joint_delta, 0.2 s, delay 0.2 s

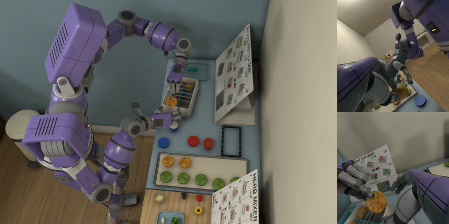R joints 23 11 -50 129 -7 -62 90, 374 130 163, 19 84 -51, 98 -22 0, 62, tips 15 8 124, 24 85 126, 7 85 125, -10 40 66. L joints 86 67 -83 94 150 -72 -94, 384 185 196, -11 -48 -87, 19 85 -49, 2, tips 15 -33 125, 16 -57 126, 7 -44 69, -10 -41 61. Torso joints 503. Base. Camera 512 -770 1395, -9 58 -81, 100 5 -8

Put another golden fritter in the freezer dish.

R613583520501632324395501t500500500i500501500m500501500r500500499 L564545469508322459557498t500496499i501504498m500500500r500500500 B500500500
